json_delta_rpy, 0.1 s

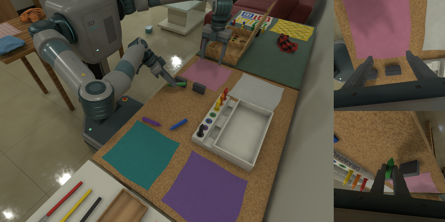R 513 59 78, 51 36 -78, -70 71 -13, 18. L 616 261 149, 0 0 -100, 100 1 0, 89. Base. Camera 891 -577 711, -36 55 -76, 83 55 0

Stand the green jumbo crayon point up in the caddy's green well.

{"right": {"position": {"x": 4.3, "y": -2.4, "z": 6.1}, "rotation": {"roll": -2.5, "pitch": -1.0, "yaw": 3.1}, "grip": 0.08}}
